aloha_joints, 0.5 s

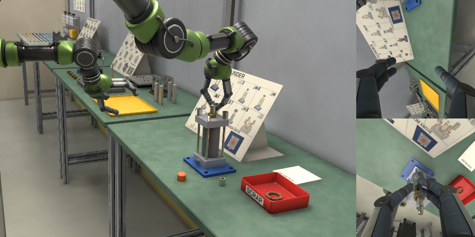R joints -19 40 53 39 -105 76, 613 39 207, 0 0 -100, 64 -77 0, 6, tips 0 -11 145, 12 12 146, -12 11 146. L joints -17 -37 129 -21 -83 13, 362 228 188, 81 13 -56, -58 28 -77, 80, tips 0 49 145, 12 -48 147, -12 -48 147. Torso joints 833. Base. Camera -93 -1100 569, 43 85 -30, 90 -44 4
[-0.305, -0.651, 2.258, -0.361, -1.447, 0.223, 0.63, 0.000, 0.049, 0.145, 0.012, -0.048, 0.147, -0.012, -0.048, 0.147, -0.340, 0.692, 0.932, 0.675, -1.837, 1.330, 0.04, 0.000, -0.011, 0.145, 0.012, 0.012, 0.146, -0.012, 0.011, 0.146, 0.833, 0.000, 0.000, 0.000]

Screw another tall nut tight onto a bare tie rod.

[-0.306, -0.651, 2.258, -0.361, -1.448, 0.224, 0.64, 0.000, 0.049, 0.145, 0.012, -0.048, 0.146, -0.012, -0.047, 0.146, -0.340, 0.685, 0.916, 0.673, -1.807, 1.328, 0.00, 0.000, -0.001, 0.141, 0.012, 0.000, 0.141, -0.012, 0.005, 0.144, 0.833, 0.000, 0.000, 0.000]
